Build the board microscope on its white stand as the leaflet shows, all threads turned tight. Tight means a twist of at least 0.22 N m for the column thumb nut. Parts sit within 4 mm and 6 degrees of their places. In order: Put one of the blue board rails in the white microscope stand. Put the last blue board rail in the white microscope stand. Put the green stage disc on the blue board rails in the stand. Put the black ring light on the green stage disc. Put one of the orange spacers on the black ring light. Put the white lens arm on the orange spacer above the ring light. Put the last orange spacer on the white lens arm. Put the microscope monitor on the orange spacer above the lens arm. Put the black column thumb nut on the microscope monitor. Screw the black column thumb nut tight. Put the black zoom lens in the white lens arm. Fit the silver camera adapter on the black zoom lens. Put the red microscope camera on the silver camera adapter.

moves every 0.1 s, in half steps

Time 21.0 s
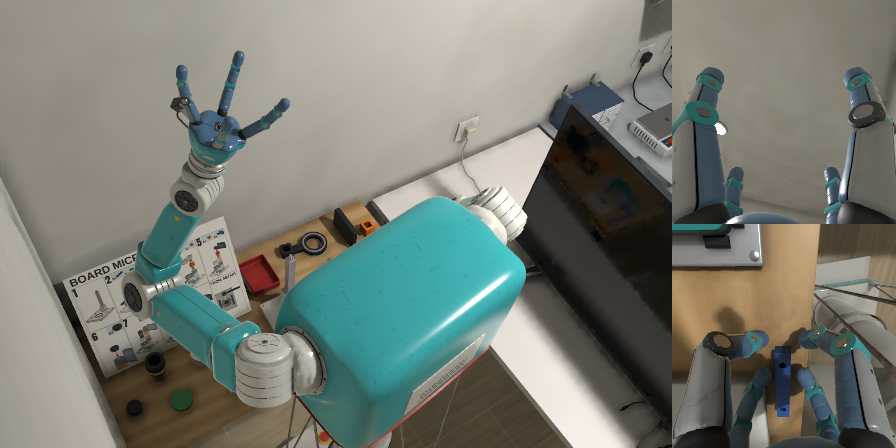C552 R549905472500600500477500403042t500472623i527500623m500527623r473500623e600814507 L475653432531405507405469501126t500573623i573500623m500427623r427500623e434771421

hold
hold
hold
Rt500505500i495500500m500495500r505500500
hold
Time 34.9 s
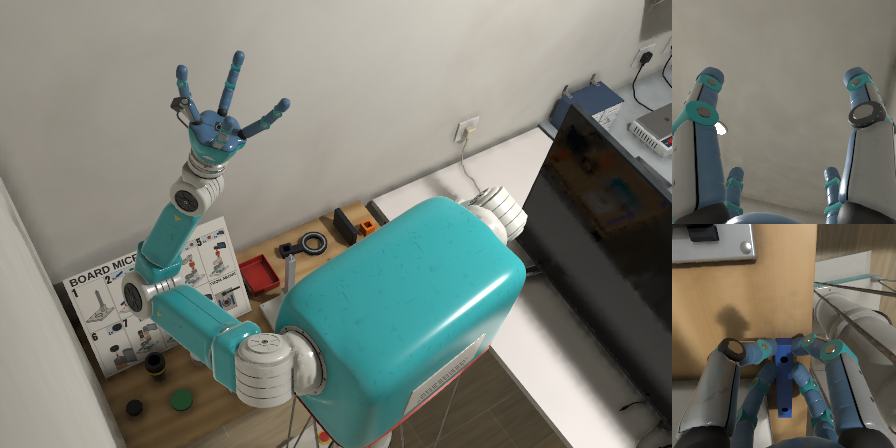C552 R548906472500600500473500404022t500483623i517500623m500518622r483500622e600815505 L475653432531405507405469501126t500573623i573500623m500427623r427500623e434771421

Rr515500492
hold
hold
R500476500500502500500
R497456500500504500500
R495440503500514500500
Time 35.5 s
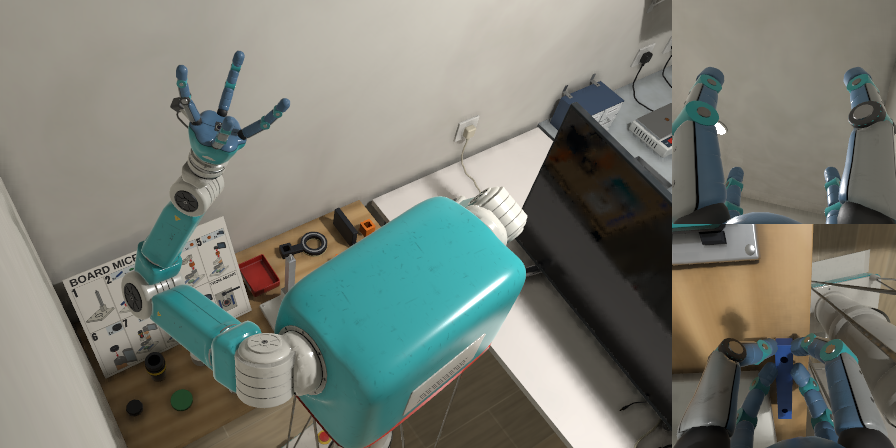C552 R547901472500600500472500404021t500483623i517500623m500518622r483500622e600814507 L475653432531405507405469501126t500573623i573500623m500427623r427500623e434771421

R491430505498526499500
R487428507498534499500
R482432509500536500500
R482436509500536500500
R480440509498536499500
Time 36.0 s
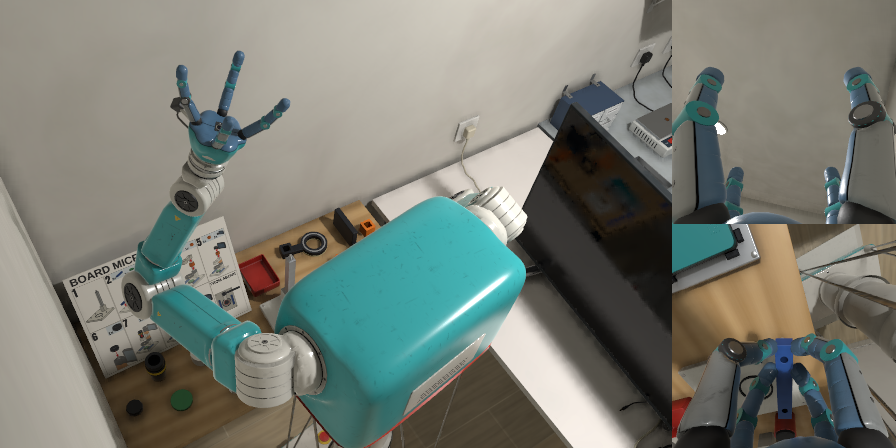C552 R544885474500600499447500415021t500483623i517500623m500518622r483500622e603811510 L475653432531405507405469501126t500573623i573500623m500427623r427500623e434771421

R478446508498536499500
R478450508501536498500i484499492m501486493r514499493
R479452506501536498500
R478456508501536498500
R478462508501536498500
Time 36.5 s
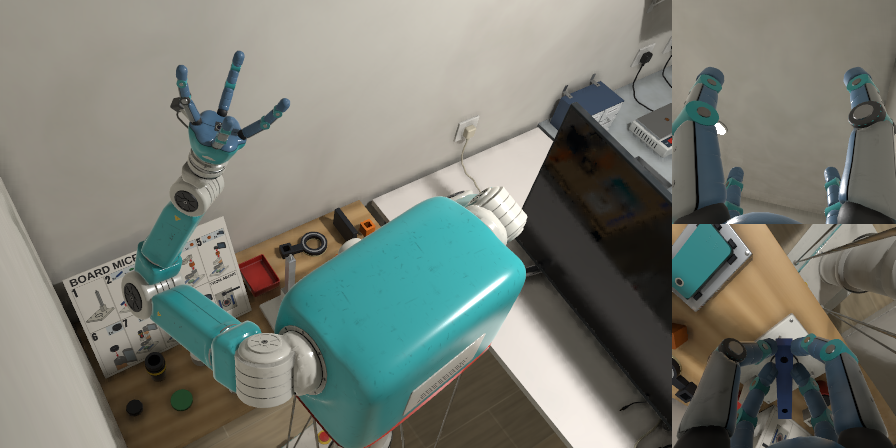C552 R537870477502600499419501441021t500483623i517500623m500518622r483500622e600811510 L475653432531405507405469501126t500573623i573500623m500427623r427500623e434771421

R478464505501536498500i484499492m501486493r514499493
R479468506501536498500i484499492m501486493r514499493
R481472508500534500500i484499492m501486493r514499493
R482476506500534500500t500512494i484499492m501486493r514499493
R483478505503536500500i484499492m501486493r514499493
